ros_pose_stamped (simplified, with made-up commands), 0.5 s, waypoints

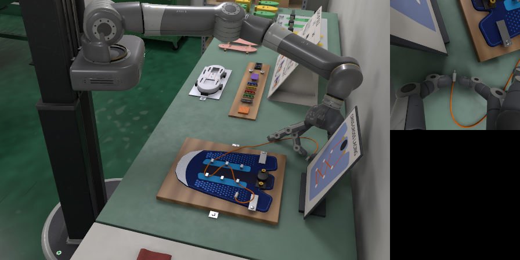R 703 -212 807, -30 -28 -91, -80 60 8, 13, tips 0 -19 157, 30 125 157, 0 17 160, -30 125 157. Base. Camera 324 -1168 1566, 2 82 -57, 100 -1 2
pose: {position: {x: 0.7032, y: -0.2117, z: 0.8065}, orientation: {x: 0.446, y: -0.870, z: 0.059, w: 0.204}}
gripper: {position: 0.0128}
thumb: {thumb_x: 0.0000, thumb_y: -0.0194, thumb_z: 0.1573}
index: {index_x: 0.0303, index_y: 0.1248, index_z: 0.1567}
middle: {middle_x: 0.0000, middle_y: 0.0167, middle_z: 0.1600}
ring: {ring_x: -0.0303, ring_y: 0.1245, ring_z: 0.1570}
base: {forward: 0.0000, left: 0.0000, turn_left: 0.000}

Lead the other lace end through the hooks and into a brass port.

pose: {position: {x: 0.7023, y: -0.2113, z: 0.8041}, orientation: {x: 0.447, y: -0.869, z: 0.057, w: 0.206}}
gripper: {position: 0.0000}
thumb: {thumb_x: 0.0000, thumb_y: -0.0141, thumb_z: 0.1582}
index: {index_x: 0.0303, index_y: 0.1249, index_z: 0.1566}
middle: {middle_x: 0.0000, middle_y: 0.0076, middle_z: 0.1601}
ring: {ring_x: -0.0303, ring_y: 0.1244, ring_z: 0.1571}
base: {forward: 0.0002, left: 0.0000, turn_left: 0.000}
